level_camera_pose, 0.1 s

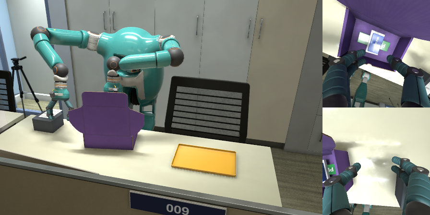R -495 630 1272, -2 94 -34, -99 3 15, 71, tips 0 -45 145, 12 43 147, -12 44 147. L -235 595 1286, -7 99 -15, -97 -10 -24, 48, tips 0 33 146, 12 -32 147, -12 -32 147. Base. Camera 762, 1 41 91, 100 -2 0
R376658568498594466401503515071t500500500i500500500m500500500 L441649571493599485403490476048t500500500i500500500m500500500 B500500500

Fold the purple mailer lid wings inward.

R376658568498594466401503515074t500499500i500501500m500501500 L442643570492598482409485462040t500495500i500505500m500505500
